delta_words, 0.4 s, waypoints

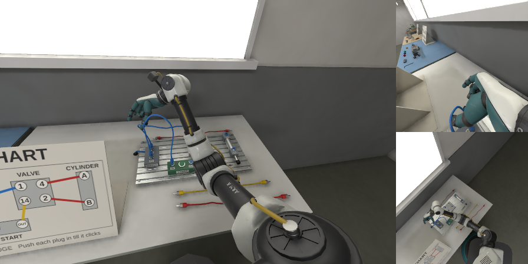R -218 370 473, -40 72 -57, -76 8 64, 50, tips 16 2 124, 15 92 125, 6 44 74, -10 40 66, -22 39 60. Base. Head -41 36. Camera 565, 5 65 76, 100 -7 0

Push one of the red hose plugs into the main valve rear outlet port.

R right 0 close 1t499500500i500500500m500500500r500500499l500500500 B509493433
